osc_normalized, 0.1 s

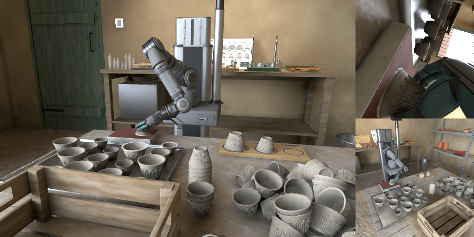R 368 -139 58, -41 -73 -54, 87 -50 2, 49, tips 12 7 105, 17 69 105, 3 66 105. Base. Camera 1384 247 379, -95 -21 -25, -22 98 0

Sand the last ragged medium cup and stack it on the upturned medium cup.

[-0.021, -0.096, 0.000, 0.000, 0.000, 0.000, 0.16, 0.000, 0.000, 0.000, 0.000, 0.000, 0.000, 0.000, 0.000, 0.000, 0.000, 0.000, 0.000]
